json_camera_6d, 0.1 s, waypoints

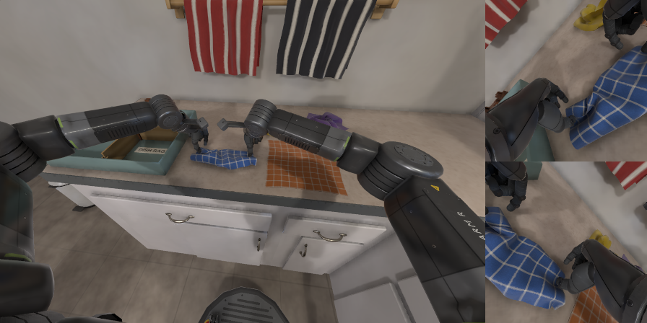R 27 -47 631, 1 71 70, -8 -70 71, 19, tips 15 23 125, 15 70 126, 6 43 74, -10 40 66, -21 39 60. L -160 -62 648, 1 72 70, -33 66 -67, 18, tips 15 -24 125, 15 -70 125, 6 -43 74, -10 -40 66, -21 -39 60. Base. Head 8 42. Camera 431, 0 -72 -69
{"right": {"position": [0.027, -0.047, 0.631], "rotation": [-0.997, 0.062, -0.054, -0.082, -0.699, 0.710], "gripper": 0.019, "thumb": [0.015, 0.023, 0.125], "index": [0.015, 0.070, 0.126], "middle": [0.006, 0.043, 0.074], "ring": [-0.010, 0.040, 0.066], "little": [-0.021, 0.039, 0.060]}, "left": {"position": [-0.160, -0.062, 0.648], "rotation": [0.943, 0.229, -0.242, -0.333, 0.658, -0.675], "gripper": 0.018, "thumb": [0.015, -0.024, 0.125], "index": [0.015, -0.070, 0.125], "middle": [0.006, -0.043, 0.074], "ring": [-0.010, -0.040, 0.066], "little": [-0.021, -0.039, 0.060]}, "base": [0.000, 0.000, 0.000], "head": [0.139, 0.732]}

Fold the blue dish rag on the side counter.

{"right": {"position": [0.027, -0.045, 0.632], "rotation": [-0.997, 0.062, -0.054, -0.082, -0.699, 0.711], "gripper": 0.020, "thumb": [0.015, 0.023, 0.125], "index": [0.014, 0.071, 0.126], "middle": [0.006, 0.043, 0.074], "ring": [-0.010, 0.039, 0.066], "little": [-0.021, 0.039, 0.059]}, "left": {"position": [-0.160, -0.059, 0.651], "rotation": [0.943, 0.228, -0.242, -0.333, 0.658, -0.675], "gripper": 0.019, "thumb": [0.015, -0.023, 0.125], "index": [0.015, -0.071, 0.125], "middle": [0.006, -0.043, 0.074], "ring": [-0.010, -0.040, 0.066], "little": [-0.020, -0.039, 0.060]}, "base": [0.000, 0.000, 0.000], "head": [0.146, 0.730]}
